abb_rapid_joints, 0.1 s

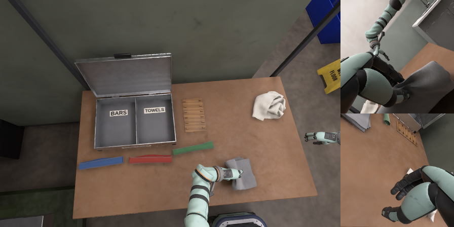R joints 85 56 -75 68 133 -62 -23, 629 -199 962, 0 0 -100, 50 86 0, 25, tips 13 21 105, 18 58 105, 3 58 105. L joints 102 68 -125 85 2 65 40, 509 194 956, 2 -48 -88, -3 87 -48, 7, tips 12 -27 104, 18 -47 106, 3 -47 106. Torso joints 238. Base. Camera 490 501 1891, 34 -3 -94, -9 -100 0
T_ROB_R: MoveAbsJ [84.7,56.5,-75.4,67.8,133.2,-62.3,-23.0], vmax, fine, tool0;
T_ROB_R: g_MoveTo 24.5;
T_ROB_R: Set_thumb [12.8,20.7,104.7];
T_ROB_R: Set_index [17.5,58.0,105.4];
T_ROB_R: Set_middle [3.2,57.6,105.4];
T_ROB_L: MoveAbsJ [102.4,67.6,-125.1,85.0,2.3,65.4,39.9], vmax, fine, tool0;
T_ROB_L: g_MoveTo 7.0;
T_ROB_L: Set_thumb [12.1,-27.4,104.5];
T_ROB_L: Set_index [17.7,-46.5,105.9];
T_ROB_L: Set_middle [3.2,-47.4,106.4];
Set_torso [238.1];
Set_base [0.0,0.0,0.0];

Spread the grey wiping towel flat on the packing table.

T_ROB_R: g_MoveTo 24.4;
T_ROB_R: Set_thumb [12.8,20.8,104.7];
T_ROB_R: Set_index [17.7,58.5,105.1];
T_ROB_R: Set_middle [3.2,57.9,105.9];
T_ROB_L: MoveAbsJ [99.7,68.4,-124.6,82.1,0.5,70.0,37.2], vmax, fine, tool0;
T_ROB_L: g_MoveTo 0.0;
T_ROB_L: Set_thumb [14.4,-42.1,99.8];
T_ROB_L: Set_index [16.8,-35.1,101.1];
T_ROB_L: Set_middle [3.6,-40.9,103.2];
Set_base [0.0,-0.1,0.0];
